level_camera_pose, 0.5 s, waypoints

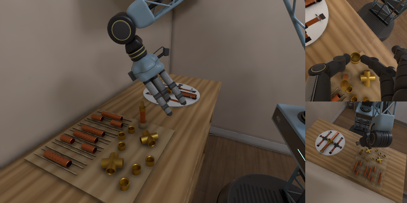R 42 285 583, 48 87 10, 36 -9 -93, 22, tips 0 -25 175, 30 95 176, 0 20 178, -30 97 176. Base. Camera 437, 0 47 88, 100 -1 0
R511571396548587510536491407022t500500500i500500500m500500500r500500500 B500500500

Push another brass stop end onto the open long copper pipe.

R515572408507599485455490411007t500513496m500479491r500498500
